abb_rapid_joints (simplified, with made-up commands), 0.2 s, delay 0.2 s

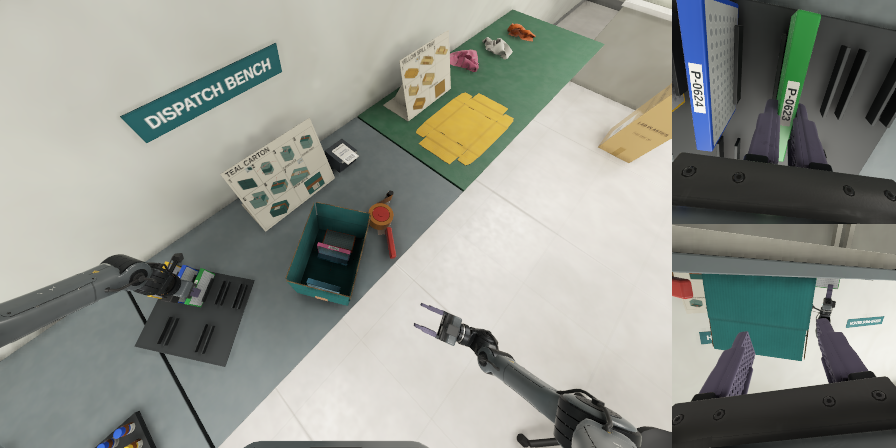R joints 1 45 -66 48 24 76 27, 279 -305 40, 41 91 -7, -89 38 -25, 64. L joints 73 69 -124 86 -40 -3 -83, 355 508 82, 0 0 -100, -19 -98 0, 15. Torso joints 673. Base. Head 0 64. Camera 222 0 915, 44 0 -90, 0 -100 0
T_ROB_R: MoveAbsJ [1.3,44.5,-66.4,48.4,23.7,76.3,26.5], v10, fine, tool0;
T_ROB_R: g_MoveTo 64.3;
T_ROB_L: MoveAbsJ [73.1,68.5,-123.7,86.3,-40.3,-3.4,-83.0], v10, fine, tool0;
T_ROB_L: g_MoveTo 14.5;
Set_torso [673.2];
Set_base [0.0,0.0,0.0];
Set_head [-0.1,64.2];

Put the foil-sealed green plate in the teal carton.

T_ROB_L: MoveAbsJ [82.0,76.9,-120.1,96.2,-52.3,-5.7,-83.3], v300, fine, tool0;
T_ROB_L: g_MoveTo 11.9;
